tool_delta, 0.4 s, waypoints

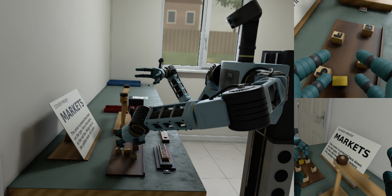R 2 120 1213, -64 7 -76, -76 -19 62, 112, tips 19 -66 131, 19 66 131, -19 66 131, -19 -66 131. L -58 338 834, -24 62 75, 95 0 31, 32, tips 19 24 131, 19 -24 131, -19 -24 131, -19 24 131. Base. Camera 403, 1 19 98, 100 -5 0

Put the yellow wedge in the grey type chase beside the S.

R500500499 L486498511499500501494t500495500i500504500m500504500r500495500 B500500500
